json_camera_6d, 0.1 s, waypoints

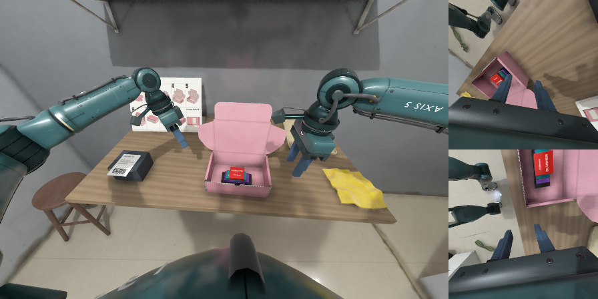R 194 43 416, -8 74 67, 4 -67 75, 45. L -150 -30 528, 29 75 60, -49 -42 76, 46. Base. Head 6 41. Camera 516, 0 -75 -66
{"right": {"position": [0.194, 0.043, 0.416], "rotation": [-0.996, -0.080, -0.024, 0.035, -0.665, 0.746], "gripper": 0.045}, "left": {"position": [-0.150, -0.030, 0.528], "rotation": [-0.822, 0.515, -0.243, -0.490, -0.422, 0.763], "gripper": 0.046}, "base": [0.000, 0.000, 0.000], "head": [0.099, 0.720]}

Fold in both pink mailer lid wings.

{"right": {"position": [0.203, 0.014, 0.436], "rotation": [-0.990, -0.131, -0.056, 0.047, -0.667, 0.744], "gripper": 0.045}, "left": {"position": [-0.146, -0.048, 0.533], "rotation": [-0.857, 0.489, -0.165, -0.414, -0.461, 0.785], "gripper": 0.046}, "base": [0.000, 0.000, -0.001], "head": [0.099, 0.721]}
